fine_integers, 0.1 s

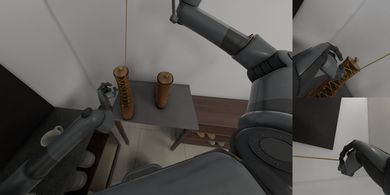R 589 -85 651, 69 72 -1, -64 62 45, 0, tips 18 41 107, 24 51 109, 6 45 65, -13 42 58. L 569 51 247, 74 -66 -11, -67 -73 -12, 3, tips 17 -32 108, 25 -60 109, 6 -44 75, -13 -40 67. Base. Camera 125 -21 630, 62 -17 -76, -27 -96 0
58944,-8485,65147,-2802,16465,9813,0,1761,4062,10733,2425,5060,10871,560,4484,6508,-1345,4199,5811,56934,5083,24659,18948,-8508,17826,347,1743,-3216,10760,2515,-6029,10908,560,-4395,7517,-1307,-3998,6699,0,0,0

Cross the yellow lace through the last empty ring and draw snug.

58942,-8586,65632,-2799,16451,9815,0,1750,4459,10502,2339,4661,10629,560,4493,6509,-1324,4126,5847,56919,5079,24674,18947,-8511,17828,326,1756,-3257,10784,2534,-6068,10906,560,-4339,7530,-1327,-3996,6711,-2,-1,-1
